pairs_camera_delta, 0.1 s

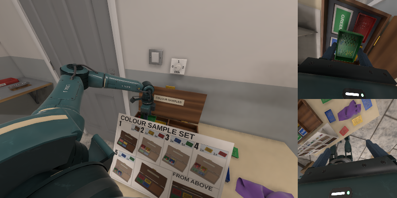R 370 59 85, 0 84 55, 77 35 -54, 110. L -7 119 622, 1 84 55, 29 -52 80, 64. Base. Head 40 33. Camera 549, 0 -84 -55

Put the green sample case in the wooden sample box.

R: position x=+0 y=+0 z=+0 | L: position x=-9 y=+2 z=+2 rotation rx=+0.0 ry=+0.4 rz=+0.3 grip=-8 | base forward=+0 left=+0 turn_left=+0.0 | head pan=-0.1 tilt=-0.1
